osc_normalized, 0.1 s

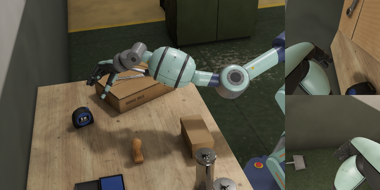R 503 62 1254, 0 0 -100, 100 0 0, 96, tips 15 -12 123, 21 106 124, 4 106 125, -13 107 122. L 644 698 1022, 32 61 -72, -88 47 0, 96, tips 16 10 123, 23 -104 125, 6 -99 125, -10 -40 66. Camera -176 1501 1726, 51 -66 -55, -82 -57 -6

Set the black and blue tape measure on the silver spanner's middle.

[0.000, 0.000, 0.000, 0.000, 0.000, 0.000, -1.00, 0.000, 0.000, 0.000, 0.000, 0.000, 0.000, 0.000, 0.000, 0.000, 0.000, 0.000, 0.000, 0.000, 0.000, 0.000, 0.000, 0.000, 0.000, -1.00, 0.001, 0.008, 0.002, 0.000, 0.000, 0.000, 0.000, 0.000, 0.000, 0.000, 0.000, 0.000]
